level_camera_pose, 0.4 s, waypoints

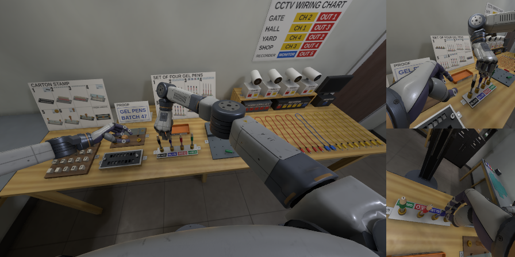R -122 518 404, 0 100 0, -18 0 -98, 2, tips 15 39 124, 24 57 126, 6 55 124, -10 40 62, -21 39 56. L -305 481 372, 72 68 12, -13 30 -94, 10, tips 15 -29 124, 15 -64 125, 7 -44 74, -10 -40 66, -21 -39 60. Base. Head -7 49. Camera 656, 0 75 66, 100 0 0
R470630351500600500482500402002t500500500i500500500m500500500r500500500l500500500 L424620343572568512487530406010t500500500i500500500m500500500r500500500l500500500 B500500500 E500500

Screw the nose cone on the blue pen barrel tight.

R470630351500600500435500424000t502514495i498490496m500496498r500501495l500501497 Lm500500499
